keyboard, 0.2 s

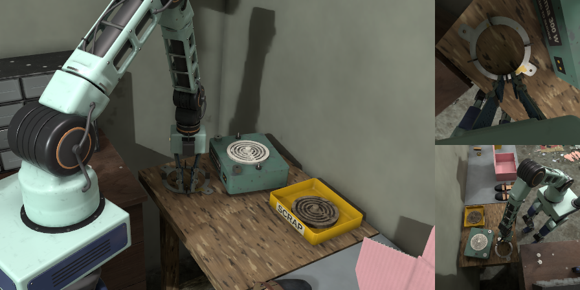R -53 762 1060, -1 100 0, 100 1 9, 20. Base. Camera 792, 2 51 86, 100 -5 0

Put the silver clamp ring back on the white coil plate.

> d1 f2
